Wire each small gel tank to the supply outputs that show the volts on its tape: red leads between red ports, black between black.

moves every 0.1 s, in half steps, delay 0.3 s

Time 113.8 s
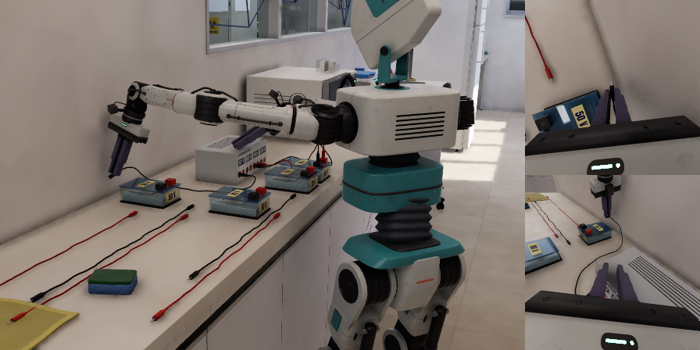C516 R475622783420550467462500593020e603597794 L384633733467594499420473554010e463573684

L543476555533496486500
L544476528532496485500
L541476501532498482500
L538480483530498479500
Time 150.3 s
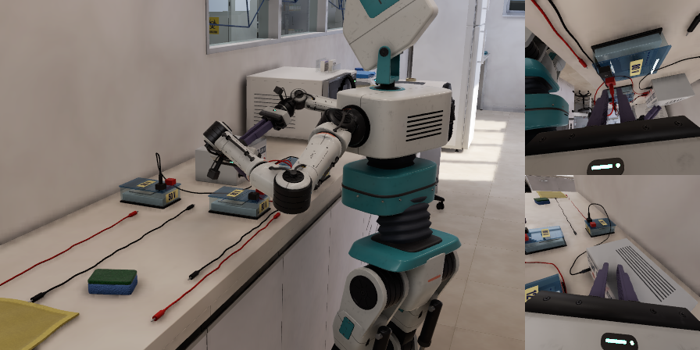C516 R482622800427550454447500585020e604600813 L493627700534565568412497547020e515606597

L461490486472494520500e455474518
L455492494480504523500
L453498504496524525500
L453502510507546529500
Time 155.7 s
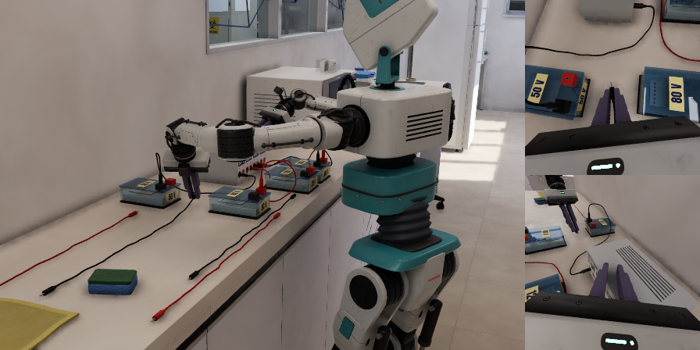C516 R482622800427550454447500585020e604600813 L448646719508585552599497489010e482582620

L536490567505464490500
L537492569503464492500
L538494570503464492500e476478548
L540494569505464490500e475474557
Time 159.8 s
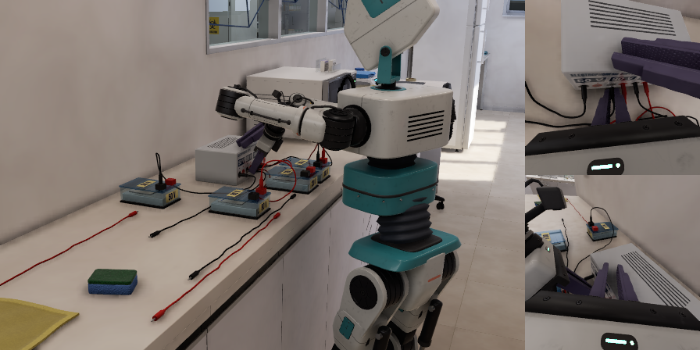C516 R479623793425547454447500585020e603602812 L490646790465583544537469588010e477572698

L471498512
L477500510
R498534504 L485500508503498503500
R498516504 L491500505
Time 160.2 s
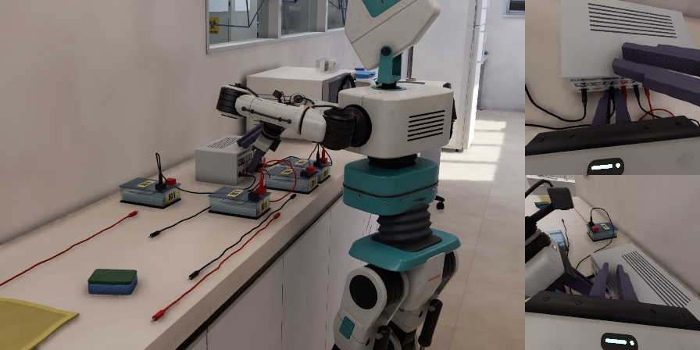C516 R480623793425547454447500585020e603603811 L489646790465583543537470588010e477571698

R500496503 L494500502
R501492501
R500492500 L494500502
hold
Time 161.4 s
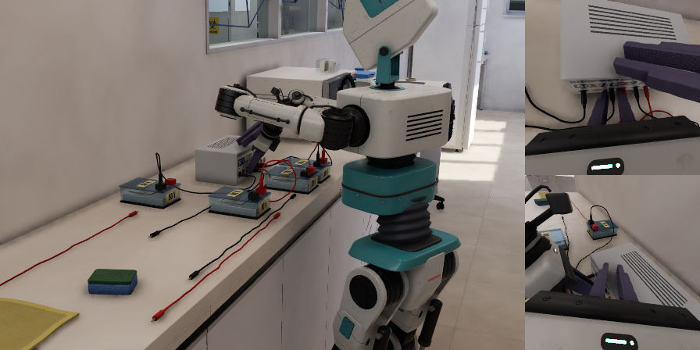C516 R479622793427550454447500585020e602600812 L488646791464583544537469588020e477571698

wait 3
L500498497
L508482491
L514464480500498500500
L514450461500492500500
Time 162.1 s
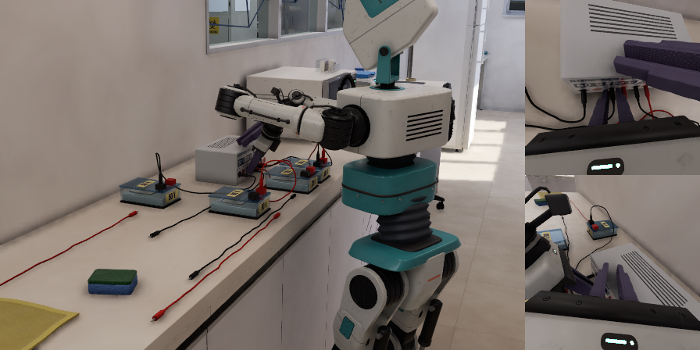C516 R480622793427550454447500585020e602600812 L489646791464582544537469588017e477571698

L509444444497486500500
L499444426493478498500e498458467
L488448414492472497503e497460460
L475464408492470497500e491472447
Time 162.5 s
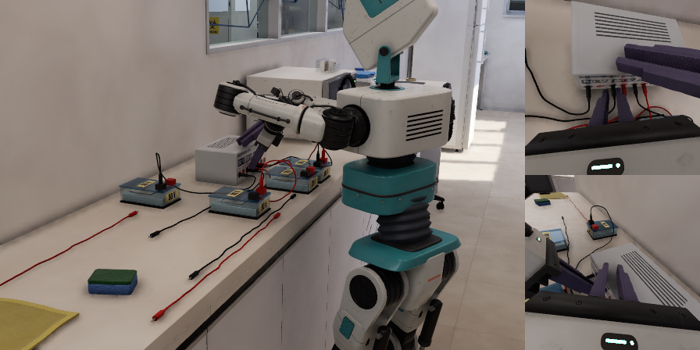C516 R480622793427550454447500585020e602600812 L491639786463582543534469589017e476568695

L462480406493470498500
L453494405493470498500
L449500406492470497500
L448502405492470497500e491502433
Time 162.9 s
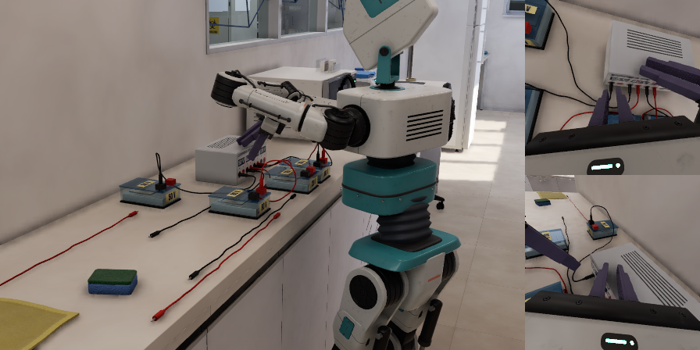C516 R480622793427550454447500585020e602600812 L489628768457585532517473595017e475560686

L449502406492472499500
L449502406492472499500
L449502406492472497500
L449504406492472497500
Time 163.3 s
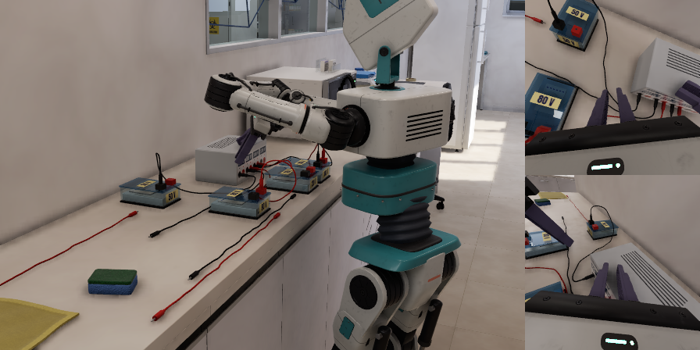C516 R480622793427550454447500585020e602600812 L478627747454587518495477597020e472560670

L449504406493470498500e506516431
L449504406492470499500e508516434
L450506408492472499500e511522437
L450508408493472498500e514526437
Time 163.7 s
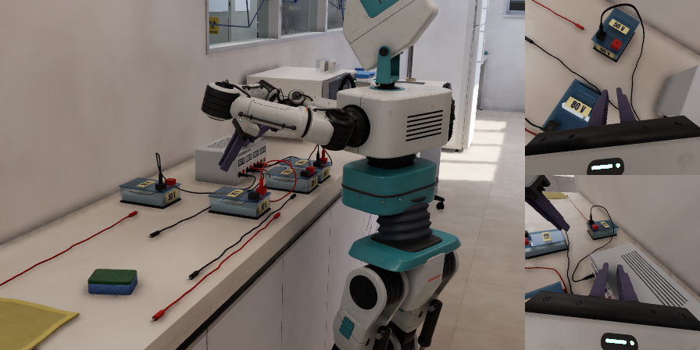C516 R480622793427550454447500585020e602600812 L467628727453588503474483595020e471565654

L450510408493472498500
L450512408493472498500
L450516408492472499500
L450516408492472499500
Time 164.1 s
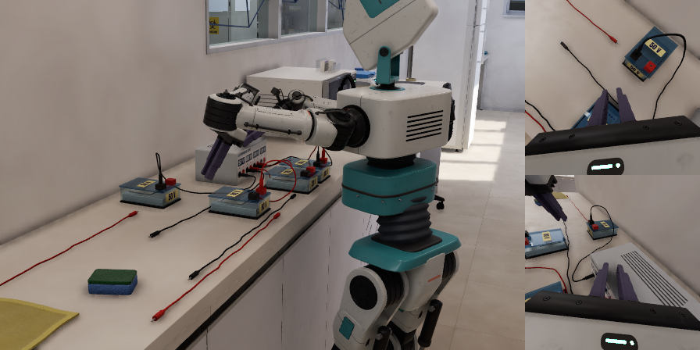C516 R480622793427550454447500585020e602600812 L455629706456589489454488588020e474569639

L450518408493472498500
L450520408493470498500
L452522409492472499500
L454522412492474499500
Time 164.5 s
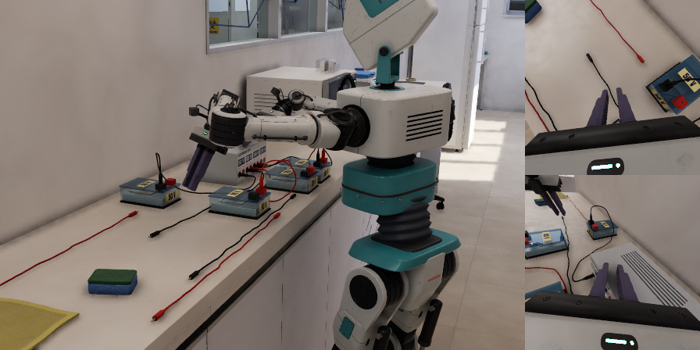C516 R480622793427550454447500585020e602600812 L444632685461589475436493576020e478576628

L460520418493476498500
L468516437496480498500
L479512458497486500500
L486506478
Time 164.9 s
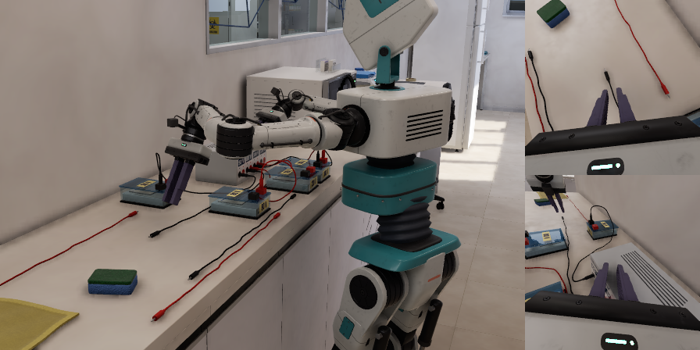C516 R480622793427550454447500585020e602600812 L434637665469588463421498561020e482581620

L495502491499498501500
L499500499
L500500500
hold
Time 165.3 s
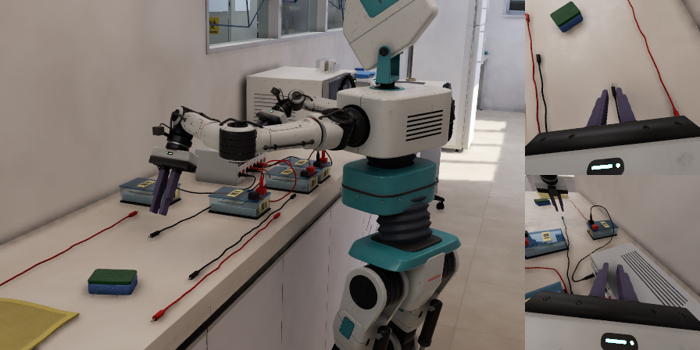C516 R480622793427550454447500585020e602600812 L428640655475587458415500552020e484582618

L500500500
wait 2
L497518497
L493536493
L494544490500502500500
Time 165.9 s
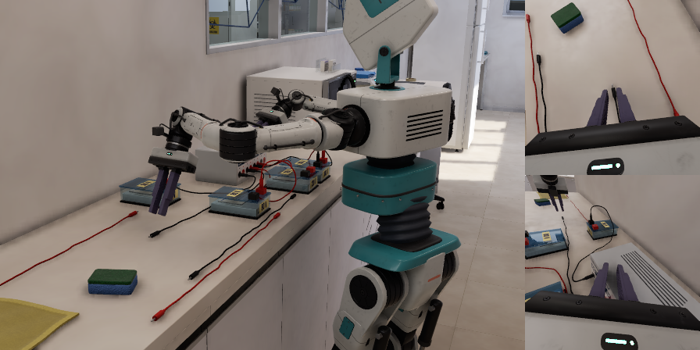C516 R480622793427550454447500585020e602600812 L428640654474587457414500552020e484582618

L496544493
L497540497
L500534500
L500520500
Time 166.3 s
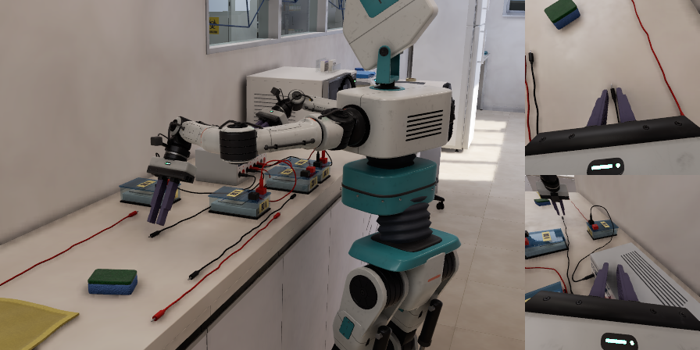C516 R479622793427550454447500585020e602600812 L427647653474587457415501552020e484583618

L500506500
hold
L499502501500500500480
hold
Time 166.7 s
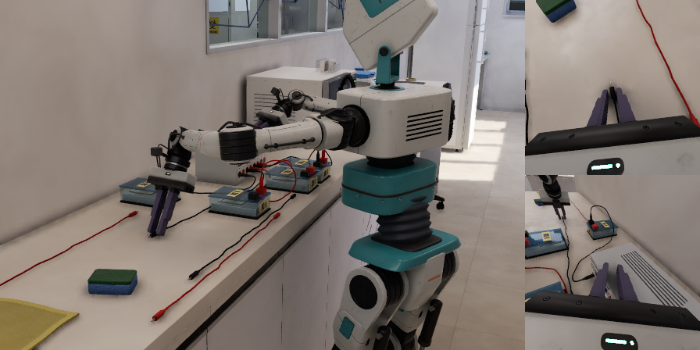C516 R480622793427550454447500585020e602600812 L427653653474587457415500552020e484583618

hold
hold
hold
hold
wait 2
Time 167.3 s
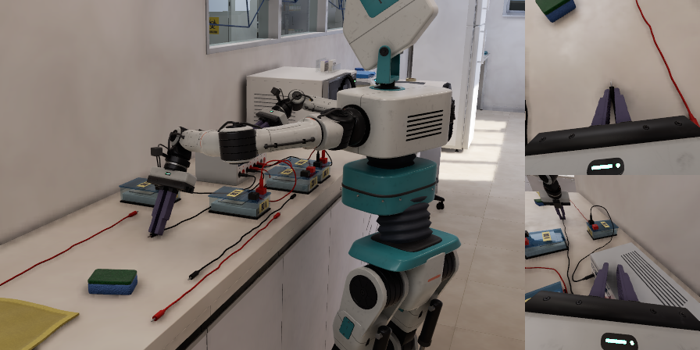C516 R480622793427550454447500585020e602600812 L427653653474587457415500552010e483583618

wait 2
L504484504507500496500
L506464513515500492500
L509444522522498489500
L511430528528498483500
L518426532531500481500
L523428535531500481500
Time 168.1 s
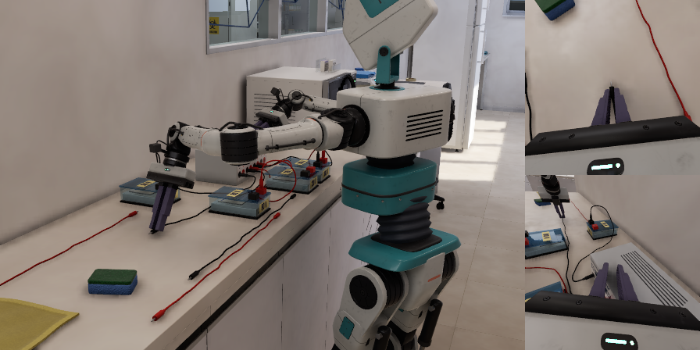C516 R479622793427550454447500585020e602600812 L427650654476590462415499553010e485584617

L527434540531498481500
L533440543531498481500
L540448545532498482500
L548454548534498481500
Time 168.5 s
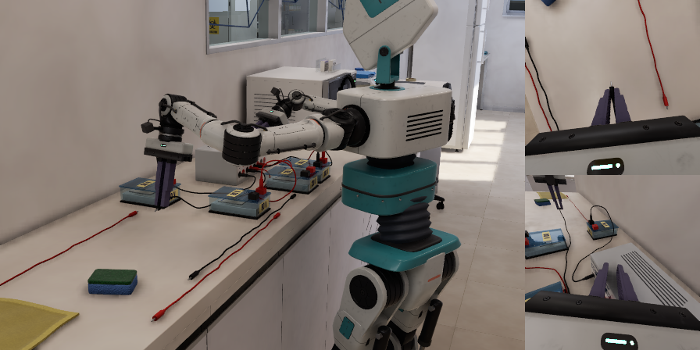C516 R480622793427550454447500585020e602600812 L431634661489598484414499552010e486583615

L555462550534498481500
L559468552532498479500
L563472551532500479500
L568474547534500481500
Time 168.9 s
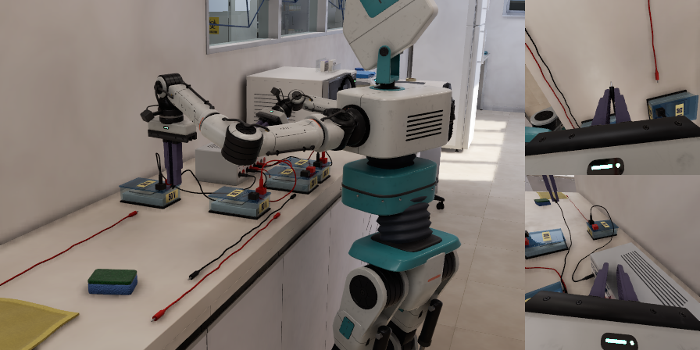C516 R480622793427550454447500585020e602600812 L440622671503600509414498550010e486583615

L573480540534498481500e527530476
L574484536534498481500e531538472
L577486530534500481500e540538467
L582490523532500479500e550542463
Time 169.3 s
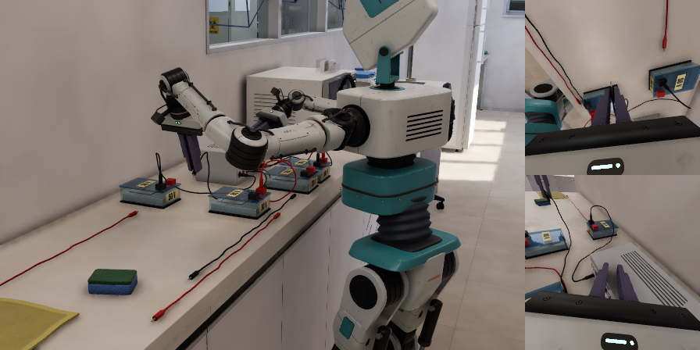C516 R480622793427550454447500585020e602600812 L454615682517593533413499549010e490585611

L585492518532498479500e557550465
L587496514534498481500e567558467
L584498511534500481500e571556472
L579498511531500481500e572556479
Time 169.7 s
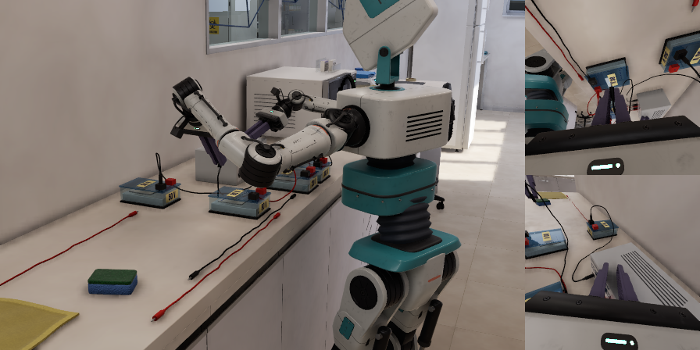C516 R480622793427550454447500585020e602600812 L471612689529579555412499548010e498594604

L562498507524500484500
L544498504516500491500
L524500503509500495500
L510502502
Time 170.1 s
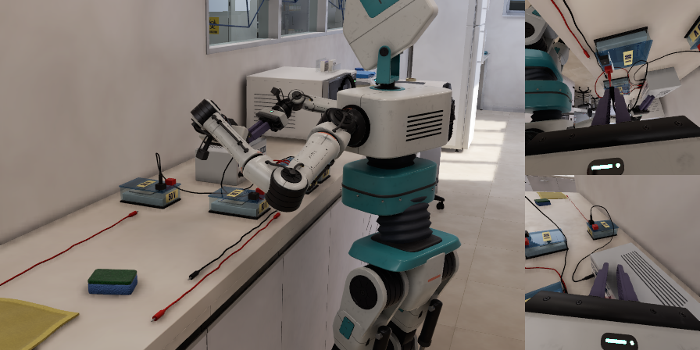C516 R480622793427550454447500585020e602600812 L490611692538558572412500547010e514606598

hold
L500500500
hold
hold
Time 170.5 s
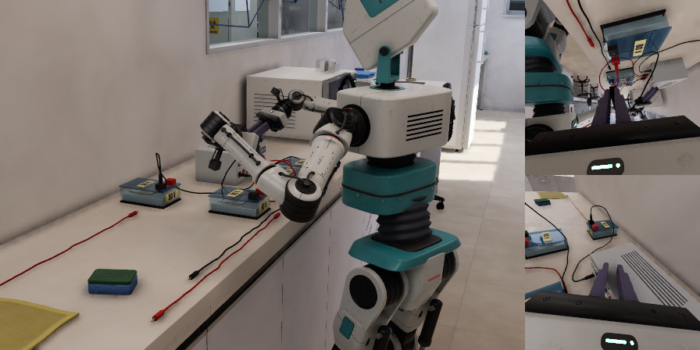C516 R480622793427550454447500585020e602600812 L496611692540550577411500546010e520610597

L494520502
L487540506
L483556507e503510503
L483564507500500500500e503510503
L488560505e508510501
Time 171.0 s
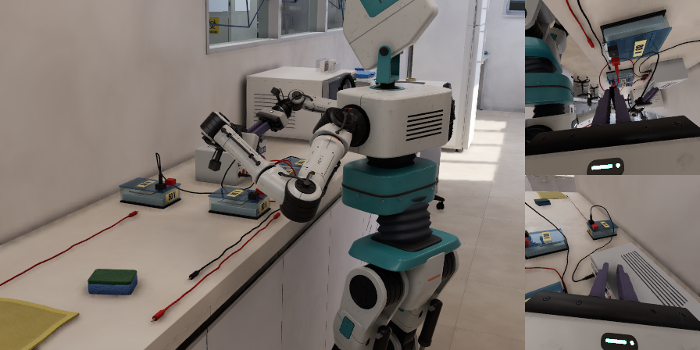C516 R480622793427550454447500585020e602600812 L496613693540550576411500547010e520610597

L497550500e511508501
L500536500
L500528500
L497530497499500501500
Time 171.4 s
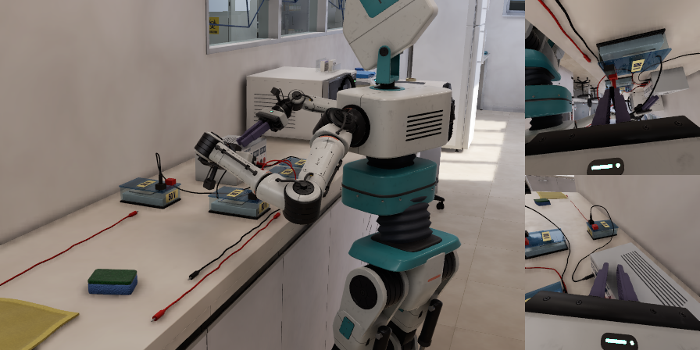C516 R479622793427550454447500585020e602600812 L493625694541550577412501547010e521612597

L498534494494500502500
L496538493
L496538493491500502500e503504500
L499538496490500504500
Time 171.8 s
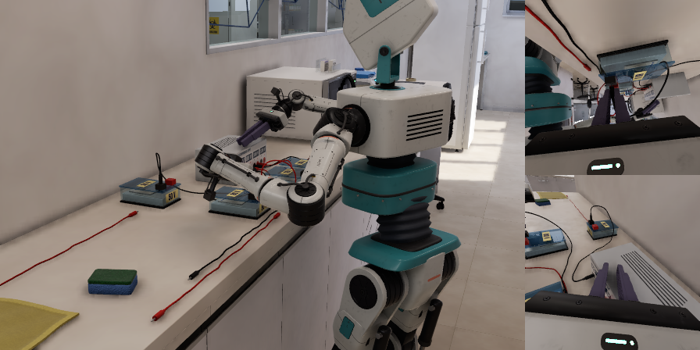C516 R480622793427550454447500585020e602600812 L493632694541549577412500547010e523613597

L500528500
L501522501493500501500
L501512501
L501506501494500500500
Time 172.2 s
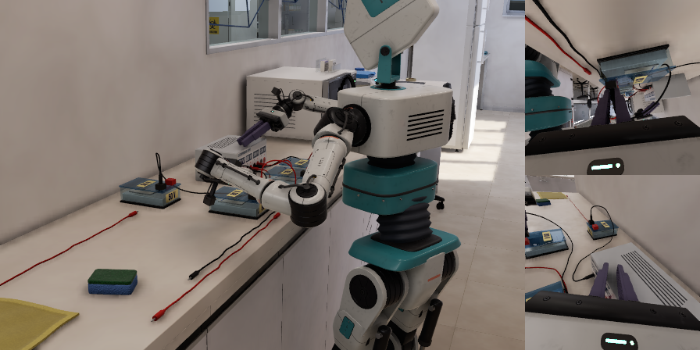C516 R480622793426550454447500585020e602600812 L492634694540549577412499547011e524614597

L501500501
hold
hold
L501500501500500500510
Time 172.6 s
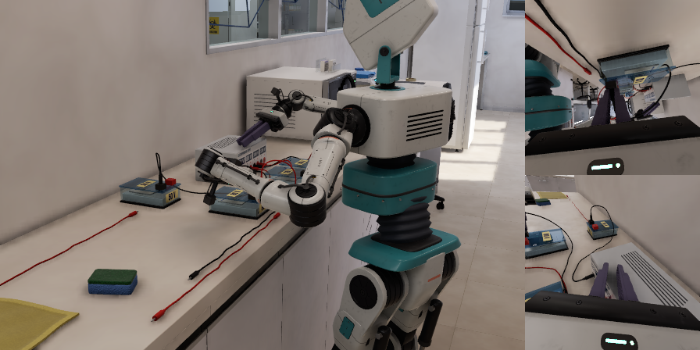C516 R480623793427550454447500585020e602600812 L492634694541549577412500547010e524613597

hold
hold
hold
hold
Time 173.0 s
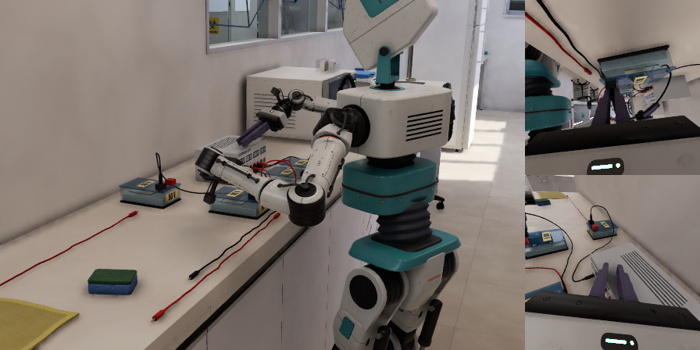C516 R480622793427550454447500585020e602600812 L492634694540550576412500547010e524613597

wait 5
L499496496
L489480478
L480464462499500501500e497496500
L480468465487498509500e495490497
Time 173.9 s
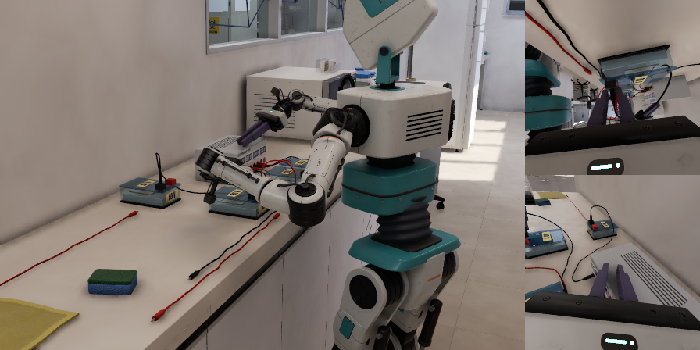C516 R480622793427550454447500585020e602600812 L493634694540550576412500547020e524613597

L482480471476494516500
L478484469472492520500
L468482464472492520500
L452484470472494520500e466470501
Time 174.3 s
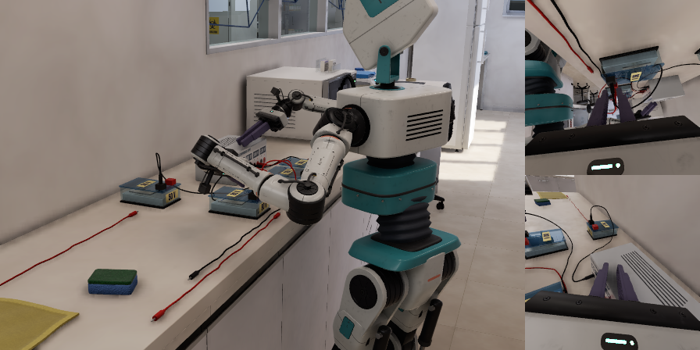C516 R479622793427550454447500585020e602600812 L489628687537557573411499545020e523611596

L438490478472494520500e451468508
L428496491472492520500e445466514
L426502504475496523500
L424506508487516525500
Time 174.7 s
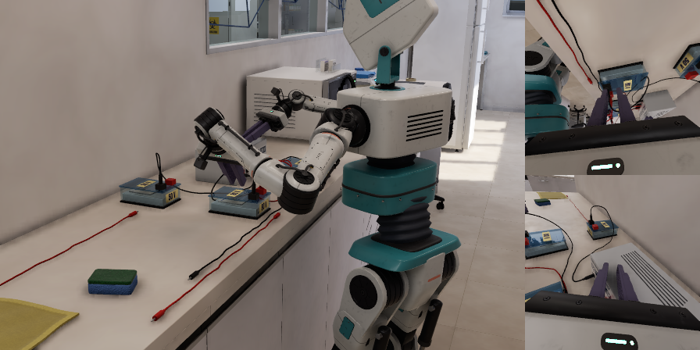C516 R480622793427550454447500585020e602600812 L480624680523576561409495541020e519605595

L424506508501540528500
L424506508508560536500
L424506508509574543500
L426506510510580547500
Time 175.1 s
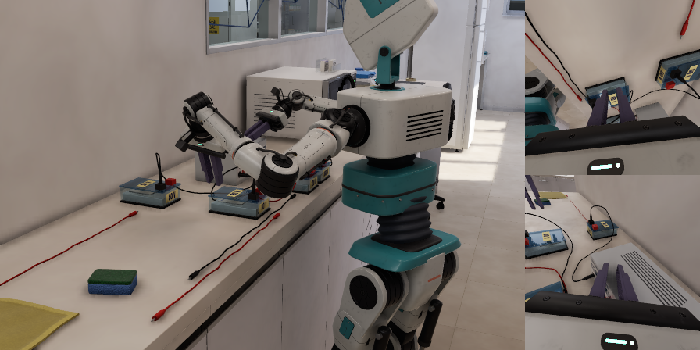C516 R480622793427550454447500585020e602600812 L464625681512587549414485548020e507597599

L426506510510580547500
L426508507510580547500
L426510510510582547500
L427512514511582546500
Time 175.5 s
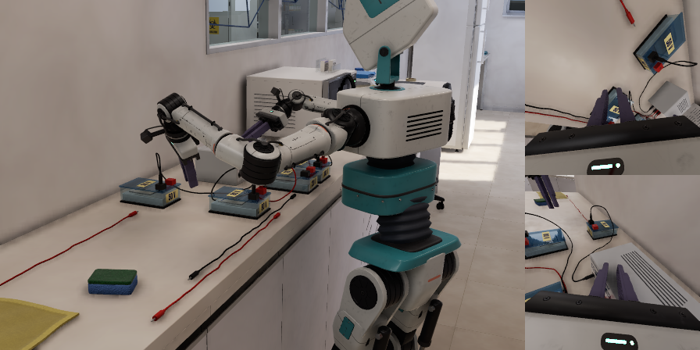C516 R480622793427550454447500585020e602600812 L447626683511587549461459582020e497591605

L428518515510582547500
L428522515511580549500
L430524517510580547500
L431526518510580547500e461472564
